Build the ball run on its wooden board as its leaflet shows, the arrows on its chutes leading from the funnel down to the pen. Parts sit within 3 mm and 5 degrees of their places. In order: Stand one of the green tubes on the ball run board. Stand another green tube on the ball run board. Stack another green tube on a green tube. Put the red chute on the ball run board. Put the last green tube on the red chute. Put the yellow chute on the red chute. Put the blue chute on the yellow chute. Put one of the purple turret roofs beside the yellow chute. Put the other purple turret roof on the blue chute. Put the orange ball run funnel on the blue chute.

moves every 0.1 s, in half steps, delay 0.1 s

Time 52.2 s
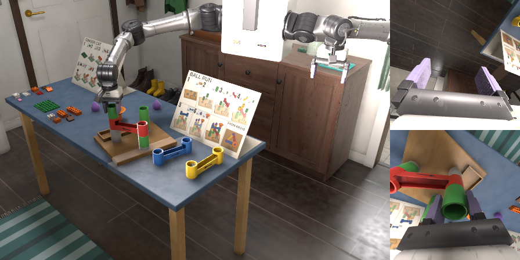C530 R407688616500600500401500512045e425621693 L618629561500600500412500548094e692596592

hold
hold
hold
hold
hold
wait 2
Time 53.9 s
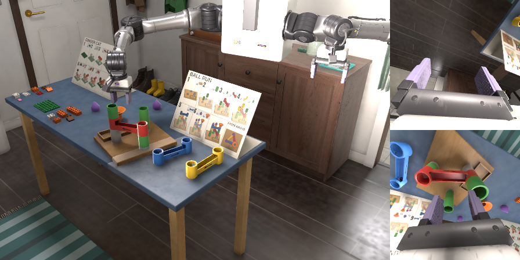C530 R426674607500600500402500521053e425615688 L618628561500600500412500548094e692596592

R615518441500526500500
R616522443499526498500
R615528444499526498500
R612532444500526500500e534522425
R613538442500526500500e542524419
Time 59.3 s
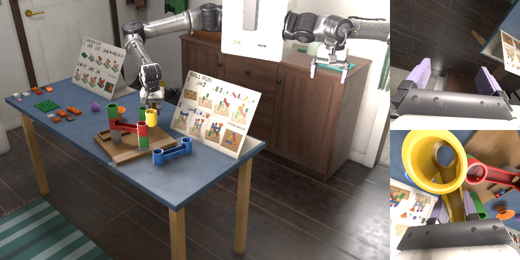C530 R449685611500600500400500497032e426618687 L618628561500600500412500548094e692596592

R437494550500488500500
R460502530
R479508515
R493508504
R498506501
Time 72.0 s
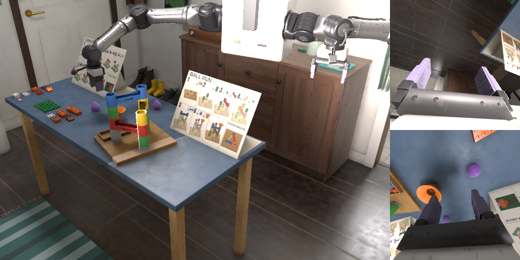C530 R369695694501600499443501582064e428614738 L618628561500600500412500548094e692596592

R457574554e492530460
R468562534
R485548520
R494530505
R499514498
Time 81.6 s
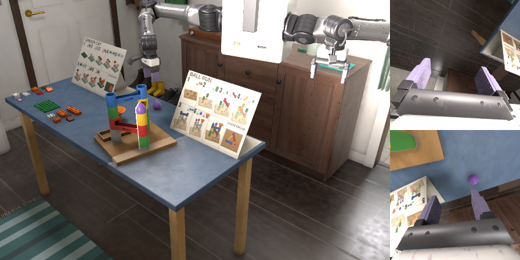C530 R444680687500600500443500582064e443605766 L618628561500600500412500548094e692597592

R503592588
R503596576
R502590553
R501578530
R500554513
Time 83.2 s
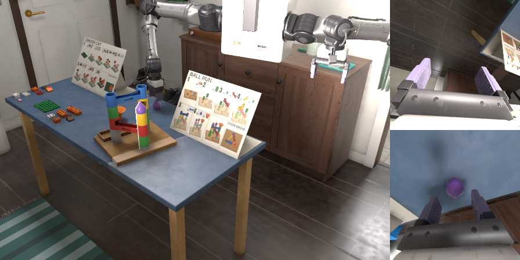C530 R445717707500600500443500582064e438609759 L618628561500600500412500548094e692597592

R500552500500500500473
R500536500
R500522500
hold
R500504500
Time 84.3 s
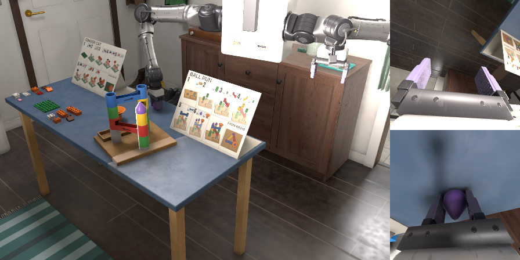C530 R445727707501600500443501582044e434613751 L618628561500600500412500548094e692597592

R500460500
R499432493e523466541 Le501500502
R499412483
R495394465
R493384448
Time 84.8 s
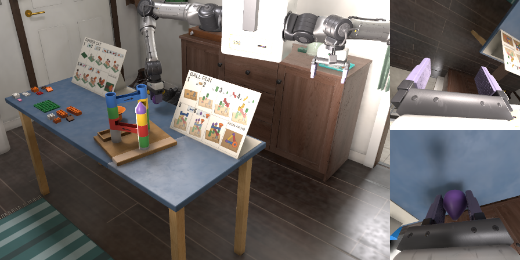C530 R445712705500600500443500582044e440605762 L618628561500600500412500548094e692596592

R493382435
R494384427
R492390421
R492392415
R491398408500498500500
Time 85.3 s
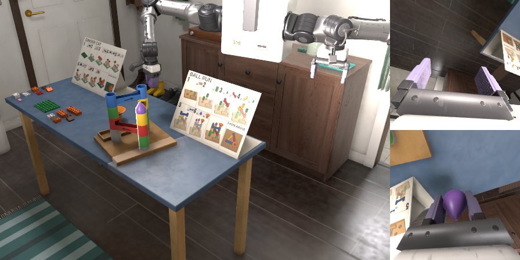C530 R443682688500600500443500582044e440603762 L618628561500600500412500548094e692596592

R491404401
R489416392
R488430385
R487450378
R486466374501500502500e455516371
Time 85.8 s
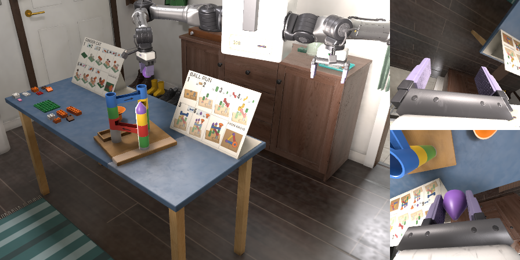C530 R440660661500600500442500582044e428609739 L618628561500600500412500548094e692596592

R489484384e467510382
R492494405e480508404
R496504441e490506441
R497510468
R497510490
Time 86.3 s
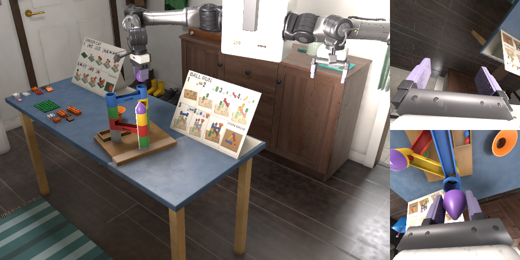C530 R438658638500600501442499582044e423611718 L618628561500600500412500548094e692597592

R497506497
R500504500
hold
hold
hold
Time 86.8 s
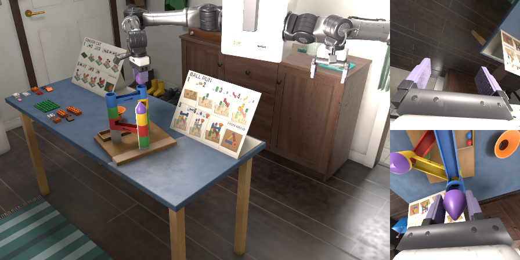C530 R438659637500600500442500582044e423611717 L618628561500600500412500548094e692597592

R498510501
R498520501
R500526503499500498500
R500524500
R500522500
R500516500
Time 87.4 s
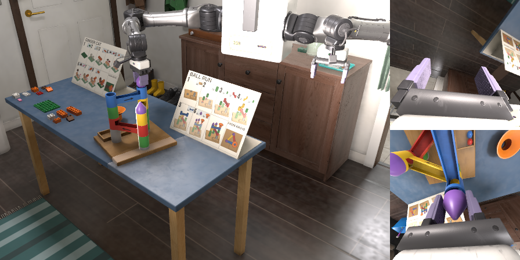C530 R438664637500600500442500582044e423613718 L618628561500600500412500548094e692597592

R500510500
hold
hold
R500504500500500500515
hold
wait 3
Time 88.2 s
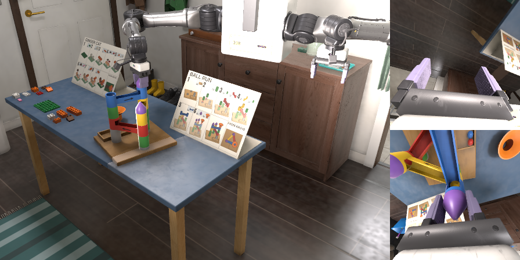C530 R438665637500600500442500582047e423613717 L618629561500600500412500548094e692597592

hold
hold
hold
hold
hold
R500482500
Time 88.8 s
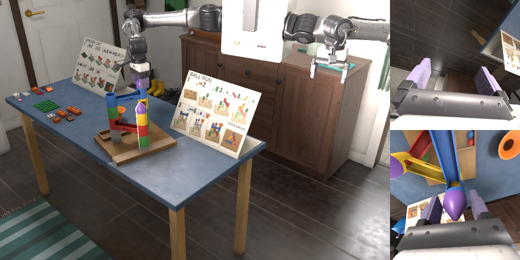C530 R438666637500600500442500582059e423613717 L618628561500600500412500548094e692597592

R498462501500500500535
R494438508
R487428519
R472434541
R456456563
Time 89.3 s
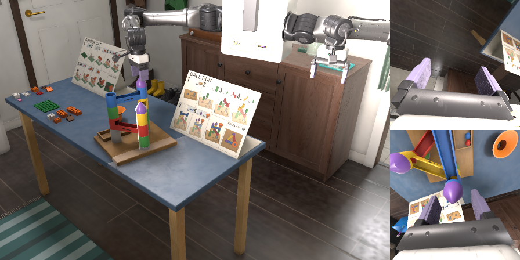C530 R436653640500600500442501582074e424609722 L618628561500600500412500548094e692597592

R444488580
R440518584
R440550584
R444576580
R449598573501502502500
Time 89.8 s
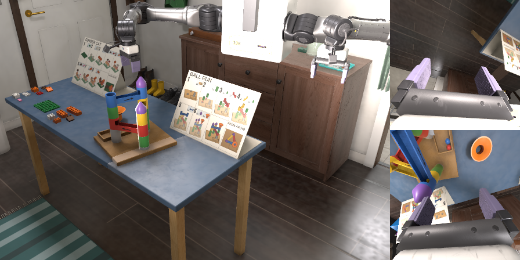C530 R421656660501600500442501582094e430608743 L618628561500600500412500548094e692597592

R454608567
R458616559
R461618553
R466622547
R472620539
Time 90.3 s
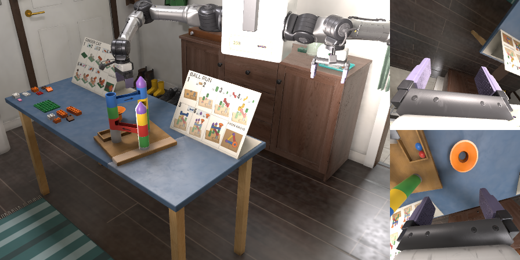C530 R410685676500600500443500582094e432609748 L618628561500600500412500548094e692597592

R482610528
R488594517
R495564507
R498538501
R500518500
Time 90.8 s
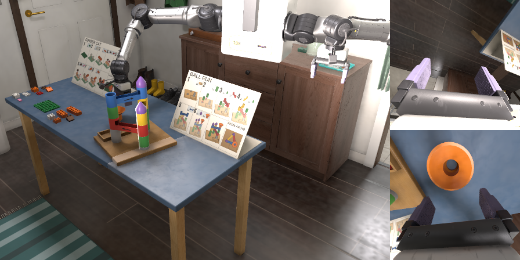C530 R406708681500600500443500582094e430614743 L618628561500600500412500548094e692597592

R500508500
hold
hold
R497512497
R493526495
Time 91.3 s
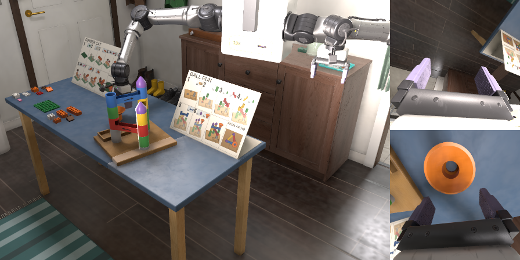C530 R406711681500600500443500582094e430615742 L618628561500600500412500548094e692597592

R484534487
R473534480
R465524474
R463512474
R471504480
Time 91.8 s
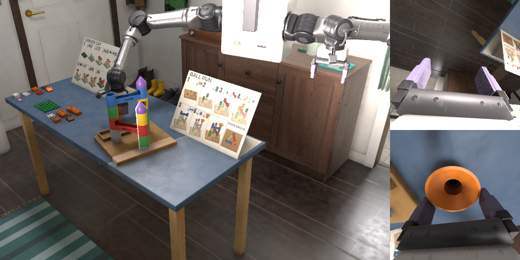C530 R399718676500600500443500582094e428621734 L618628561500600500412500548094e692597592

R481502487
R492500494
hold
hold
R500500500498500501495
hold
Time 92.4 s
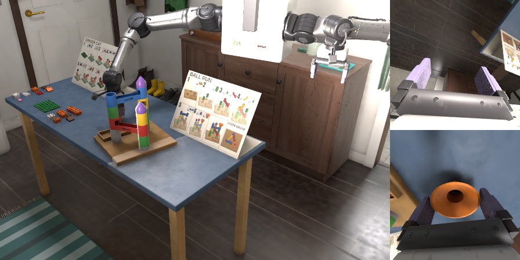C530 R397718675500600500443500582094e427622732 L618628561500600500412500548094e692597592

hold
R500500500502500499495
hold
R500500500
hold
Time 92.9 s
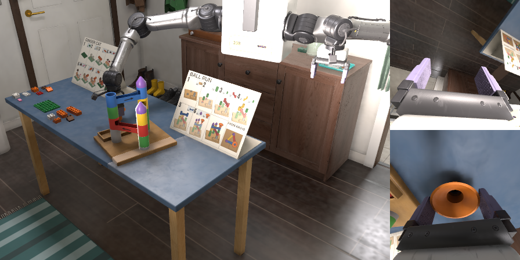C530 R397718675500600500443500582090e427622732 L618628561500600500412500548094e692597592

hold
R500484500
R500464500
R499436496
R501416489
R504396473
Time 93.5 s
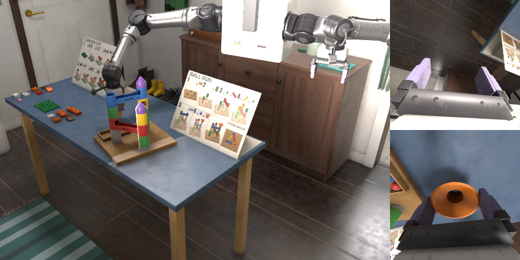C530 R397706674500600500443500582090e428617736 L618628561500600500412500548094e692597592

R506386461
R508382447499500498500
R508384441
R512388436
R512390430
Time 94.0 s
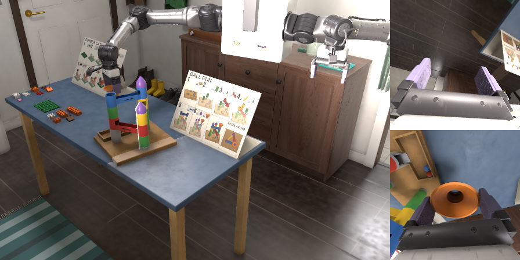C530 R399677661500600499443500582090e427613736 L618628561500600500412500548094e692597592

R514394423e483486449
R513400419e483486436
R514412410
R516428403
R518448397
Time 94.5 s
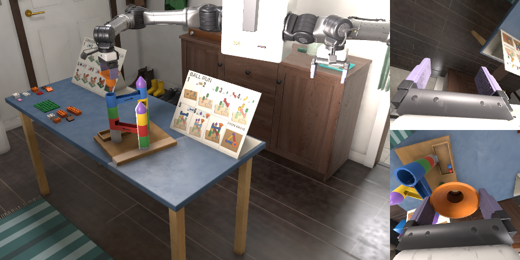C530 R403652639500600500443500582090e423610718 L618628561500600500412500548094e692597592

R518466397
R516484406
R513494422
R508504450
R504510473
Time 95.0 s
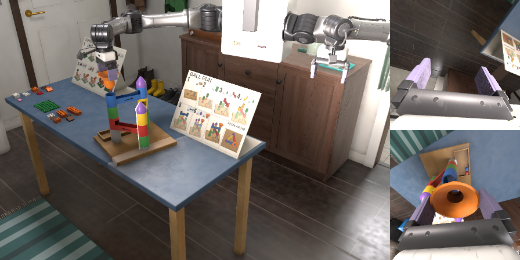C530 R407648617500600500443500582090e423610697 L618628561500600500412500548094e692597592

R501512492
hold
R500502500
hold
hold
R500510497
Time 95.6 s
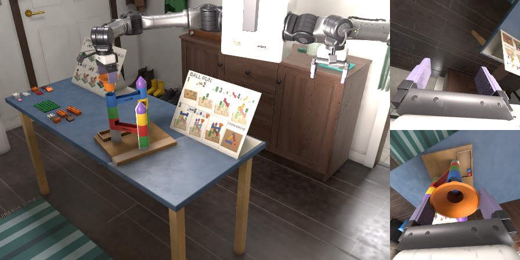C530 R407649616500600500443501582090e423611696 L618628561500600500412500548094e692597592

R500522497
R500528497501500502500
R500526500
R500522500
R500518500
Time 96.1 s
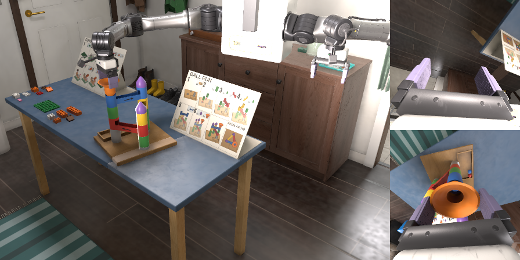C530 R407655616500600500443500582090e424613695 L618628561500600500412500548094e692597592

R500510500
hold
hold
R500502500
R500500500500500500510
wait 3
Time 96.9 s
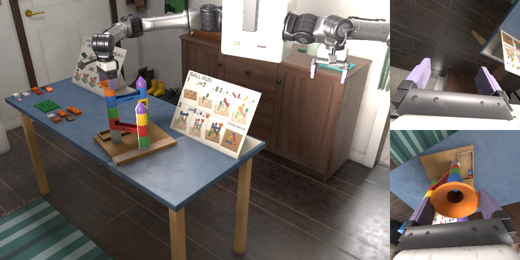C530 R407656615500600500443500582094e424614695 L618628561500600500412500548094e692597592

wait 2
R500486500e500488503
R501468502
R501446502
R507436505
R516436513
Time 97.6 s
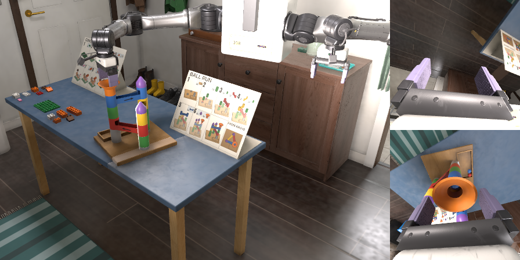C530 R407649616500600500443500582094e423610696 L618628561500600500412500548094e692597592

R528446524
R542456535
R553464545
R550474542
R538482531500500500500
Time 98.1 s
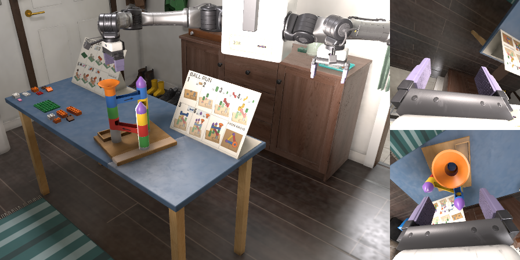C530 R417636624499600500443500582094e423607705 L618628561500600500412500548094e692597592

R524490519
R513494510
R504498505
R501500502
hold
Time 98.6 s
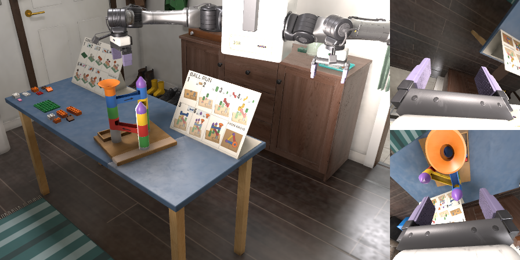C530 R421634628499600500443500582094e423606707 L618628561500600500412500548094e692597592

hold
hold
hold
hold
hold
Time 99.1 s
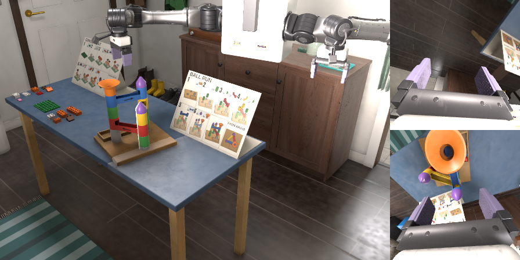C530 R421634628499600500443500582094e423606707 L618628561500600500412500548094e692597592

hold
hold
hold
hold
hold
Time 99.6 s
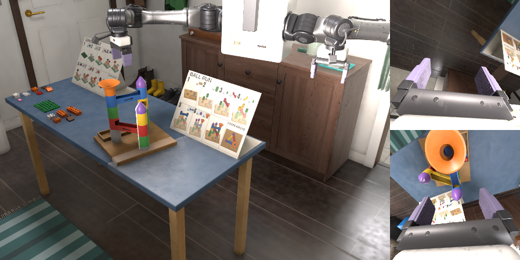C530 R421634628499600500443500582094e423606707 L618628561500600500412500548094e692597592

done
